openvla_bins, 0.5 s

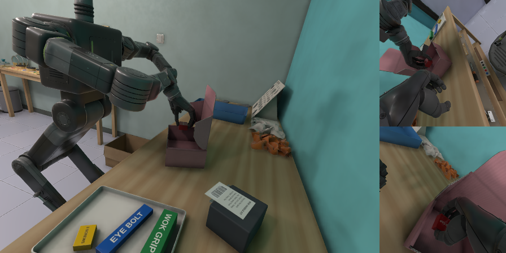R -28 -13 871, -13 92 37, 99 9 12, 35, tips 15 20 124, 21 70 126, 4 70 125, -13 69 122, -27 67 110. L -81 -87 1051, 23 89 39, -7 -39 92, 29, tips 15 -25 124, 21 -69 125, 4 -69 125, -13 -70 121, -27 -72 109. Base. Camera 423, 12 -92 -37

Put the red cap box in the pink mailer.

129 127 130 128 128 128 53 128 128 128 128 128 128 128 128 128 128 128 128 128 128 128 128 128 128 128 128 128 78 128 128 128 128 128 128 128 128 128 128 128 128 128 128 128 128 128 128
